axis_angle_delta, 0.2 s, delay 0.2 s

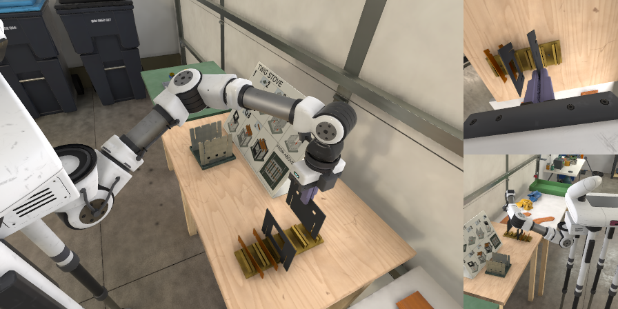R 637 -346 173, 0 0 -100, 93 -36 0, 2. Base. Camera 230 -477 653, 54 52 -67, 70 -71 2

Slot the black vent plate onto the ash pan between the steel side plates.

position: 2.2 8.7 4.8; rotation: -0.02 0.05 1.00 0.7; gripper: 0.3
base: 0.0 0.0 0.0
